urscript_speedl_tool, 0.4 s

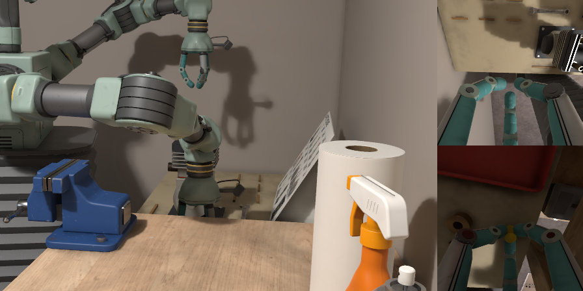R -31 457 1128, 1 100 -5, -43 -4 -90, 10, tips 0 -13 144, 12 7 144, -11 6 144. L -60 144 1579, 0 100 1, 44 1 -90, 14, tips 0 15 146, 13 -8 146, -13 -8 146. Base. Camera 494, 1 21 98, 100 -3 0

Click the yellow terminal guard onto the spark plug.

speedl(in_tool([-0.049, -0.093, -0.202, 0.03, -0.02, -0.05]), a=5) # right
rq_move(220) # right
set_thumb([0.000, 0.000, 0.000]) # right
set_index([0.000, 0.000, 0.000]) # right
set_middle([0.000, 0.000, 0.000]) # right
speedl(in_tool([0.000, 0.000, 0.000, 0.00, 0.00, 0.00]), a=5) # left
rq_move(229) # left
set_thumb([0.000, 0.000, 0.000]) # left
set_index([0.000, 0.000, 0.000]) # left
set_middle([0.000, 0.000, 0.000]) # left
set_base([0.000, 0.000, 0.000])
